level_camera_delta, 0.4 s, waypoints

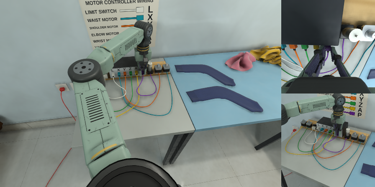R 11 522 631, 0 100 -1, 99 0 17, 15. Camera 588, 0 75 66, 100 0 0

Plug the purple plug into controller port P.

R498500510501500500485
